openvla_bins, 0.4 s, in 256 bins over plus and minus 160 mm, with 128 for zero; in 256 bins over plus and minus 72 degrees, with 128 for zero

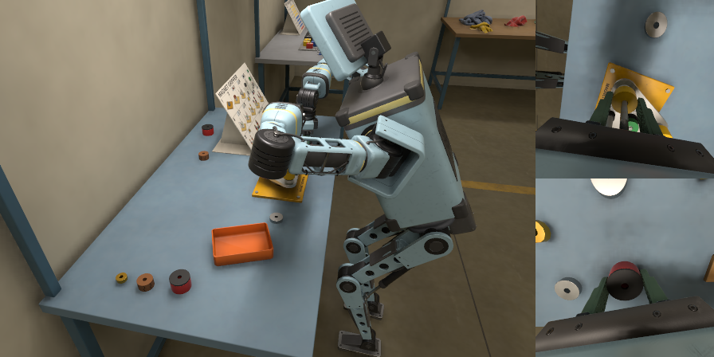R 164 -150 1568, 2 83 56, 1 -56 83, 53. L 73 -27 1240, 1 83 56, -100 -4 8, 41. Base. Camera 774, -1 -83 -56

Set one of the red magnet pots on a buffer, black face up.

128 128 128 128 128 128 96 128 131 130 128 128 128 71 128 128 128
